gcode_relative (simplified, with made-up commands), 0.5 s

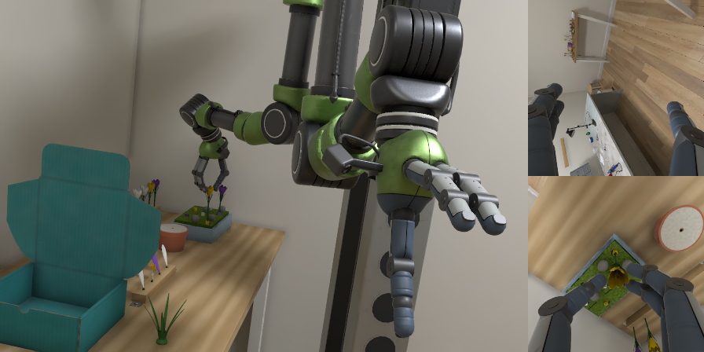R 240 -512 168, 0 0 -100, 85 52 0, 24, tips 0 -21 146, 12 22 147, -12 20 147. L 81 710 389, 1 83 -56, 2 -56 -83, 126, tips 0 75 145, 12 -74 147, -12 -74 147. Base. Camera 279 1119 534, -12 -97 -19, -99 10 12

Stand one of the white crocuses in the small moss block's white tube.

T1 G91 G1 X130.7 Y-32.9 Z-6.0 A0.2 B-0.2 C0.0 S54.5
T1 M100 (thumb) 0.0 -13.3 0.0
T1 M100 (index) 0.0 12.2 0.0
T1 M100 (middle) 0.0 12.3 -0.1
T2 G91 G1 X0.7 Y-0.5 Z0.2
